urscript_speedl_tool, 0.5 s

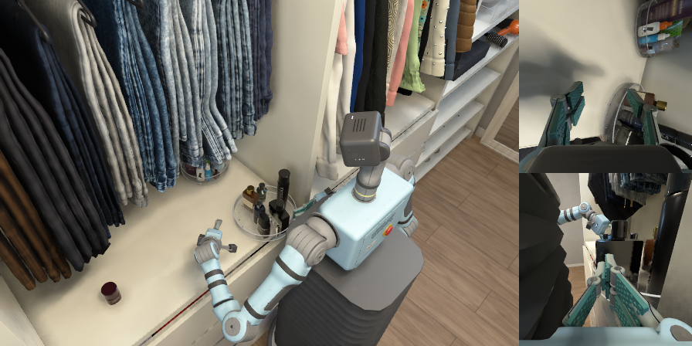R 170 1304 977, -89 -4 -45, -45 0 89, 0. L -128 1301 886, 4 64 77, 21 -76 62, 72. Camera 1377, 2 74 67, 100 -2 0

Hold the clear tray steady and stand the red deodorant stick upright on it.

speedl(in_tool([0.000, 0.000, 0.000, 0.00, 0.00, 0.00]), a=5) # right
rq_move(255) # right
speedl(in_tool([0.121, -0.073, -0.062, -0.02, 0.01, -1.13]), a=5) # left
rq_move(103) # left
